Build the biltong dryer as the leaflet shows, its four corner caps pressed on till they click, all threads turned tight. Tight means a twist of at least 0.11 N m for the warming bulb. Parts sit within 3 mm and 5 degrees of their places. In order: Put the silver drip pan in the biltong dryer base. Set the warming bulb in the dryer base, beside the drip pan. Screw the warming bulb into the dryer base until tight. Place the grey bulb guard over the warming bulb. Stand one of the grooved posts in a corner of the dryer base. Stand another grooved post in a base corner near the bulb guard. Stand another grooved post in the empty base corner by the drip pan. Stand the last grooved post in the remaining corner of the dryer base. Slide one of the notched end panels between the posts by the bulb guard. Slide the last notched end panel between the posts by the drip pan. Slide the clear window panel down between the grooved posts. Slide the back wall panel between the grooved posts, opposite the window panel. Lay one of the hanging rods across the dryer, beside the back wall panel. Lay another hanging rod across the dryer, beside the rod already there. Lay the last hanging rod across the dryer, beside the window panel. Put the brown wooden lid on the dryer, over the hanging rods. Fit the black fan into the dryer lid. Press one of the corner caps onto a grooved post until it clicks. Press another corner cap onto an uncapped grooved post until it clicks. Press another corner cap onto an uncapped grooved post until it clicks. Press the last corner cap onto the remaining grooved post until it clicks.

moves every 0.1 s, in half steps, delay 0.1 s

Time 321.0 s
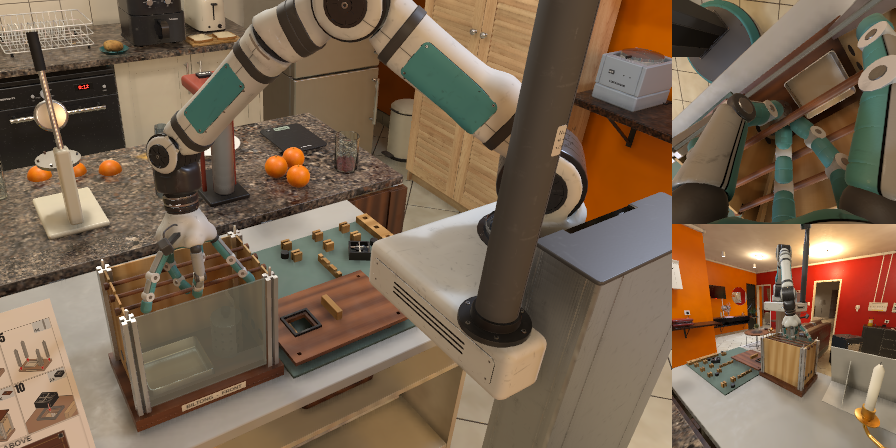C532 R441673473510597478450524583013t500485646i594470643m509511646r492511645l404469643e507542466

hold
Rm500502501
R504492499r499502501
R504470499
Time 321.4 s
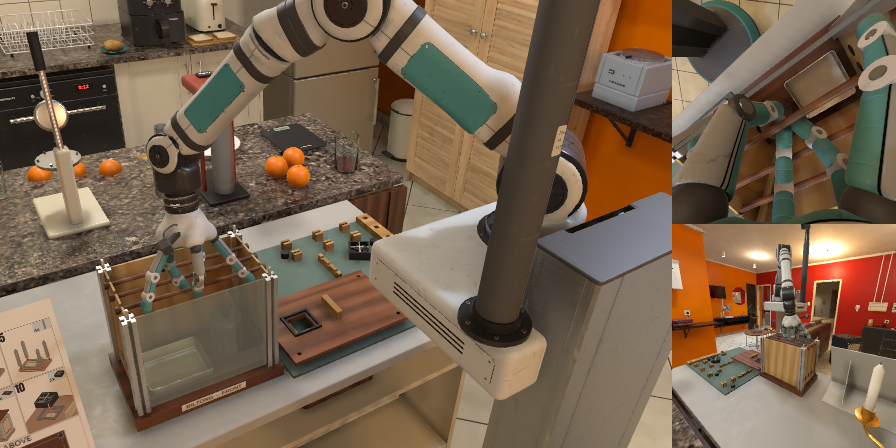C532 R441673473510597478450524583014t500485646i594470643m509512646r491512645l404469643e507542466

R506448500499498501500t500497500i504499498m501502500r498504501l495499497
R514440506499494501500t500493500i510496494m504504500r496505500l494498496
R528444514501486501500t500491500i514495491m505506500r496506500l490497493
R548454528501474504500i513495490l487496490
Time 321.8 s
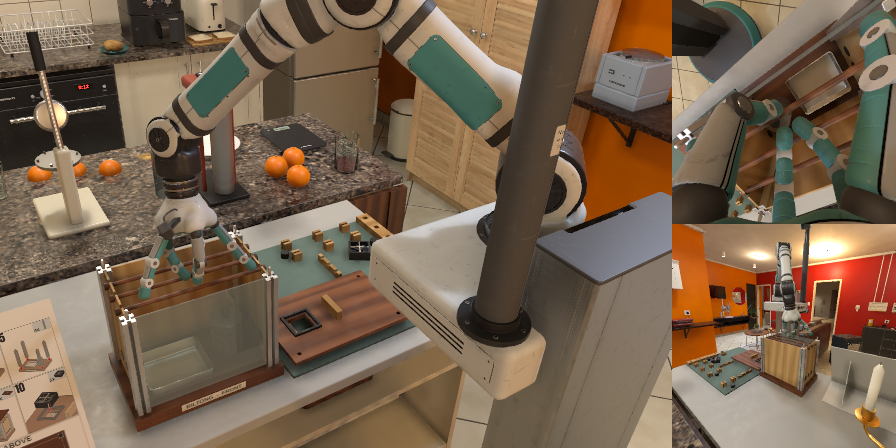C532 R442664473510597478448524582020t500483646i597469641m510514646r489515646l401468641e511537465

R568464540503464506500i509497492l490497492
R583472552503456506500i506498495
R589482558501452507500r499500500
R592498561503450508500l497499497
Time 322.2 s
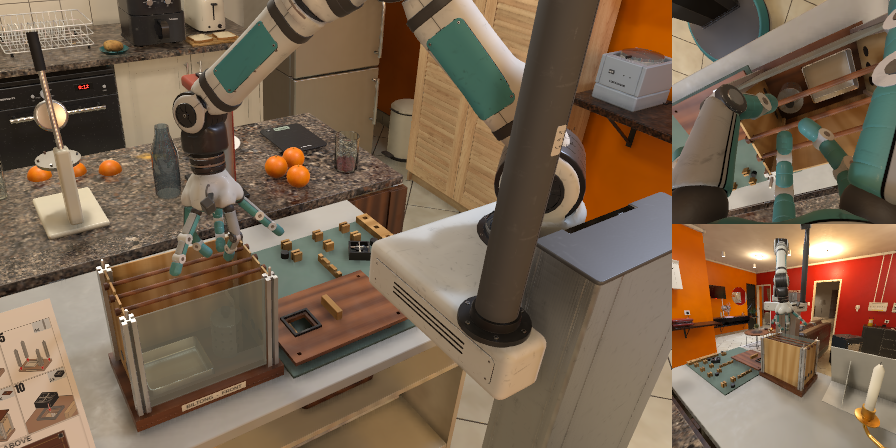C532 R455656482511598482429520567032t500476646i611464631m514519646r486520646l390465632e521528466

R590514562504450507500
R586528561504450507500
R582540560504450507500
R579552557504450507500
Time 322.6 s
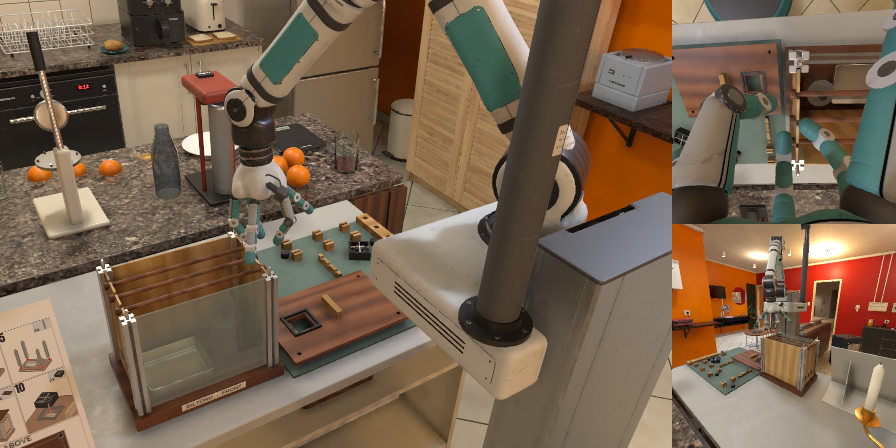C532 R474659496510599488408514536032t500476646i613463629m514519646r486519646l388464630e530523470

R573562554504450507500
R566572550504450507500
R562578545504450507500
R559584543504450507500
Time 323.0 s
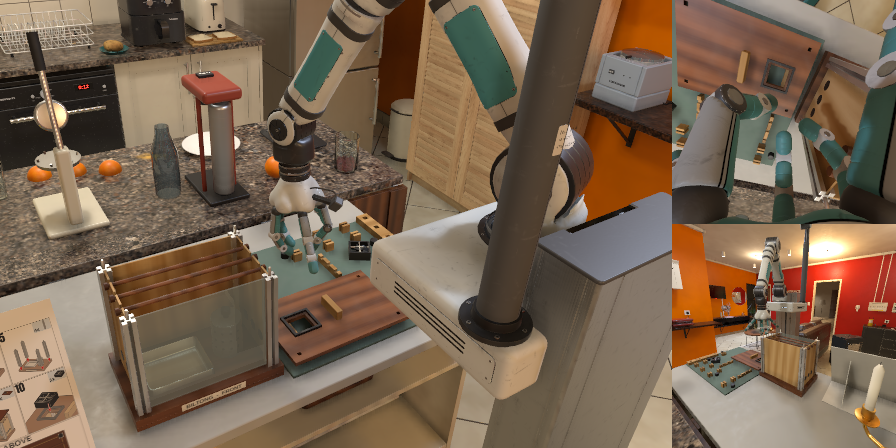C532 R489672508508600494400508500032t500476646i612463629m514519646r486519646l388464629e531525478

R554588540506452508500
R549590535506452508500
R544584530504454507500
R534568526503464506500
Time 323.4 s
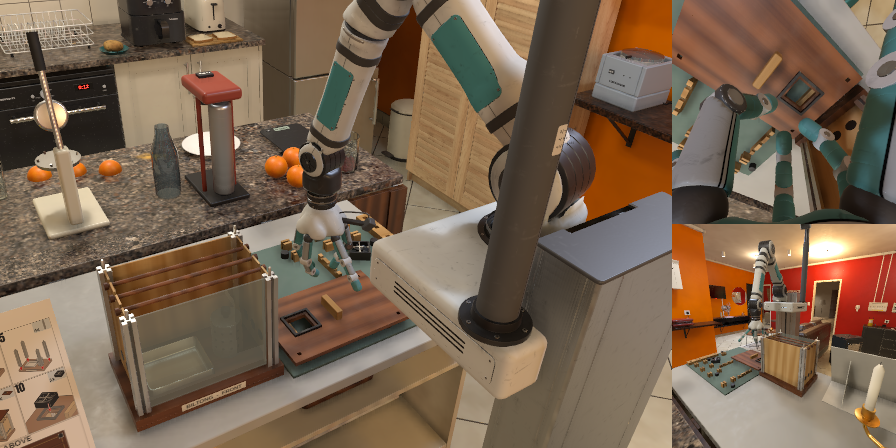C532 R500691517503600498407502464032t500476646i612463629m514519646r486519646l388464629e528535491

R524546518503476506500
R513522507503488503500
R506506500
hold
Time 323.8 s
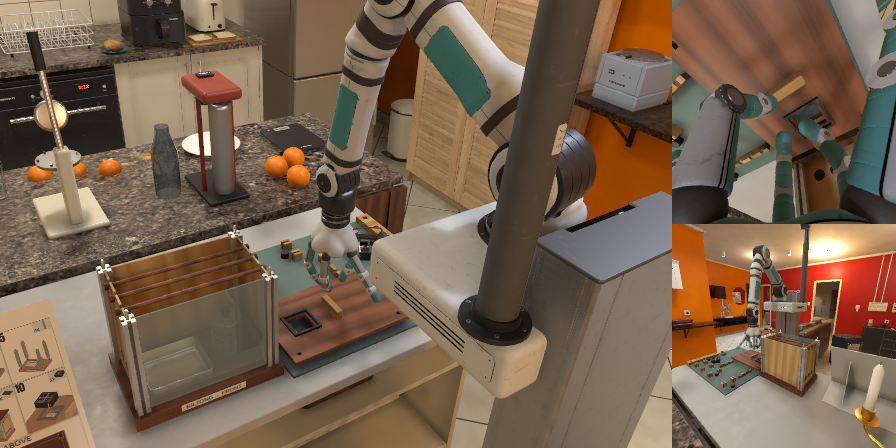C532 R505702521500600500416500446032t500476646i612463629m514519646r486519646l388464629e527542498

R503498500500500500500
hold
hold
R504520499
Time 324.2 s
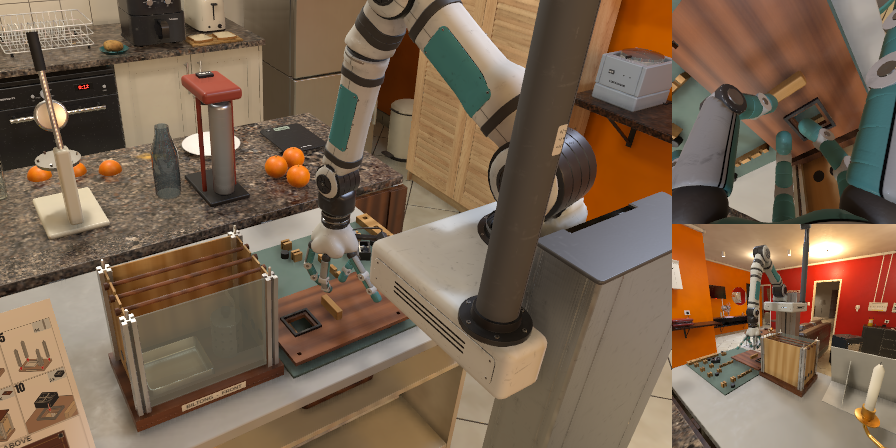C532 R505702521500600500416500446032t500476646i612463630m514519646r486519646l388464629e526543498

R503542497
R501558499
R501562501
R503554500
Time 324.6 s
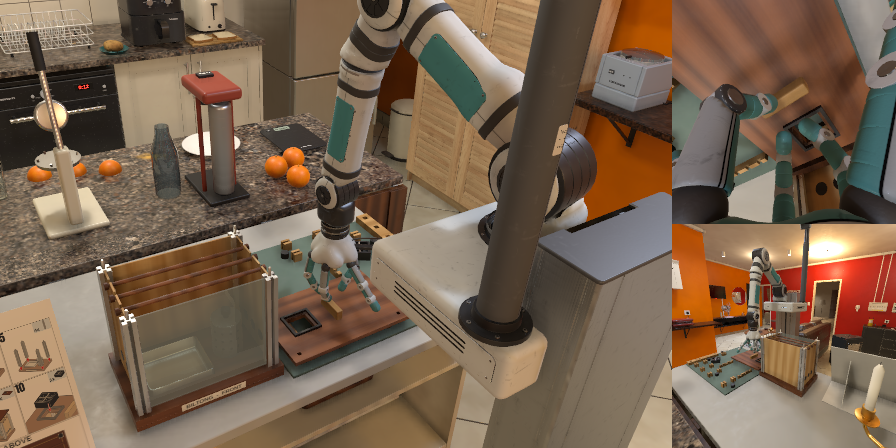C532 R505710521501600500416500446032t500476646i612463629m514519646r486519646l388464629e523549501

R504540499
R504522499
hold
hold
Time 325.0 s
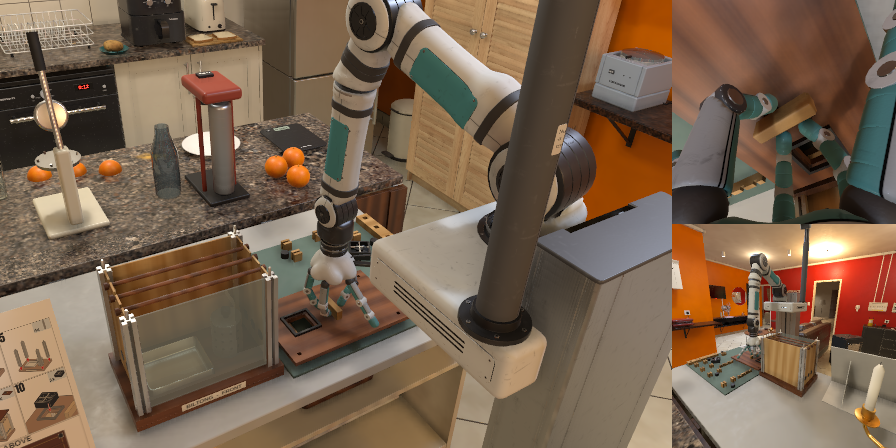C532 R505720521500600500416500446032t500476646i612463630m514519646r486519646l388464629e520558505

Rt500501500m499499500r501499500
Rt500504500m497496500r503497500
hold
Rt500504500m497496500r503496500
Rt500504500m497496500r502496500
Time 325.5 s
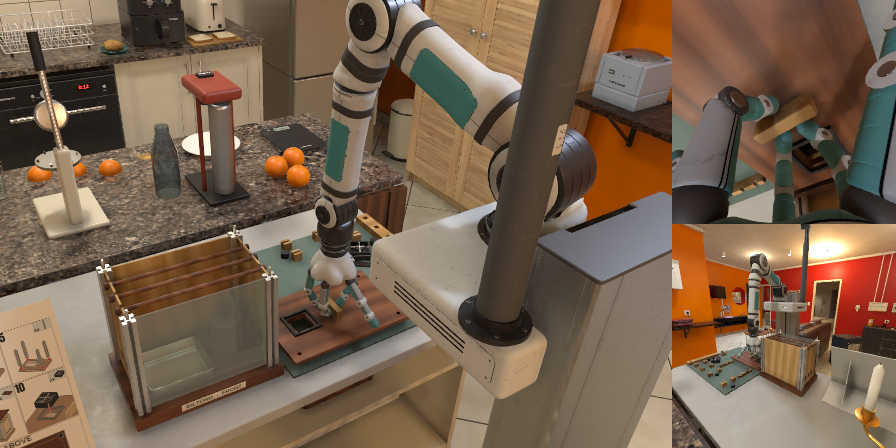C532 R505720521500600500416500446026t500479646i612463629m512517647r488517646l388464629e520558505

Rt500504500m497496500r502496500
Rt500504500m497496500r503496500
Rt500504501m500499500r502498500
Rt500502500m500500499r500500499
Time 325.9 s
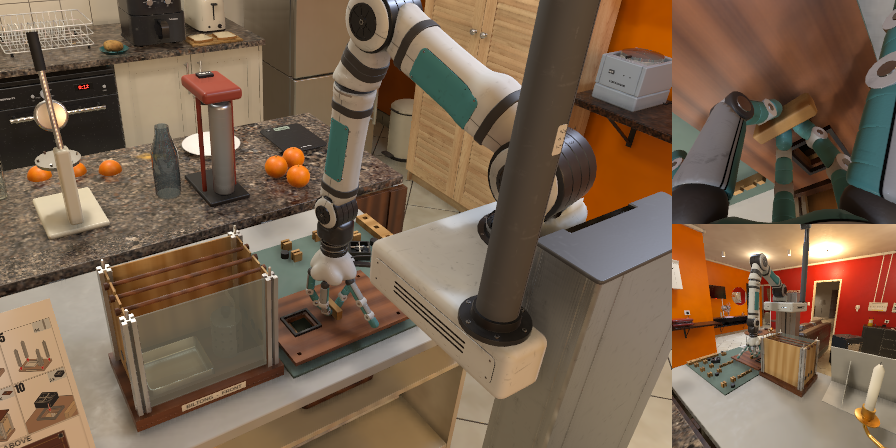C532 R505720521500600500416500446018t500483646i612463630m510514647r490514647l388464629e520558505

R503498500t500510494i499501501m493490494r506491494l502501502
Rt500521485i496501503m487482487r512483487l506502505
Rt500528478i493502506m483476480r516477481
Ri494502505m487478482r513478483l506502505
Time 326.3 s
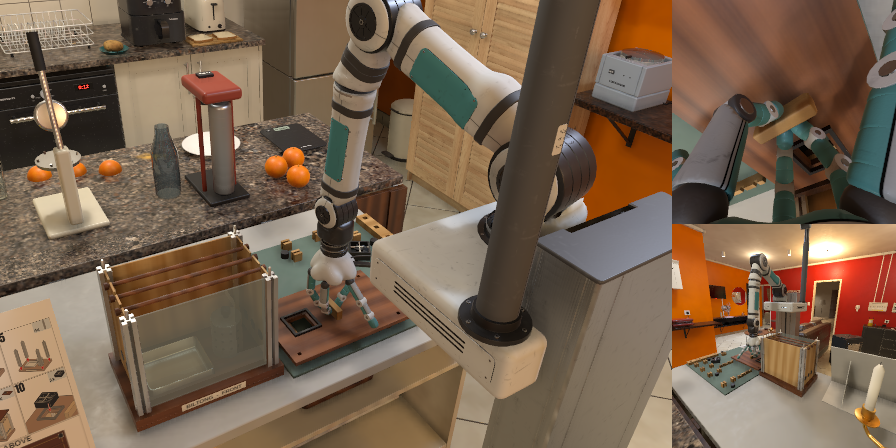C532 R505720521500600500416500446013t500486646i611464631m507512646r493512645l389464631e520558505

Ri494502505m487478483l506502505
Ri494502505m488478483l506502505
Ri494502504r511478484l506502504
Ri494502504l506502504
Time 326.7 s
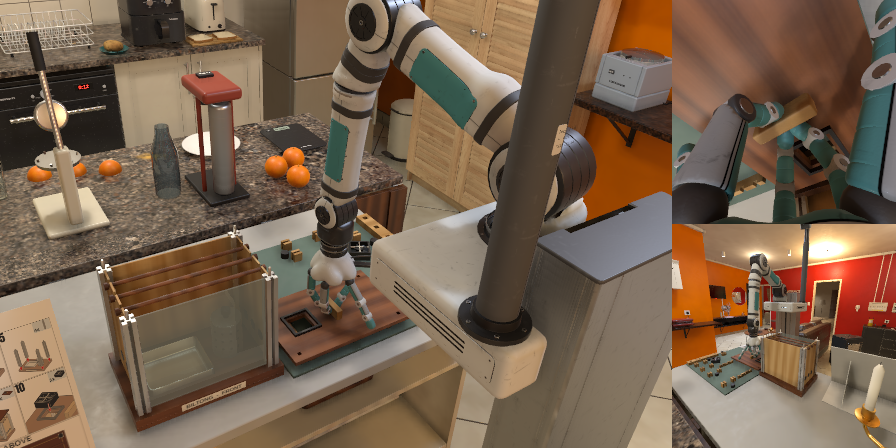C532 R505720521500600500416500446011t500486645i604466637m506512645r494512645l397467637e520558505

Rm489477483l506502504
Ri495502503l507502504
hold
Ri496502502r510478484
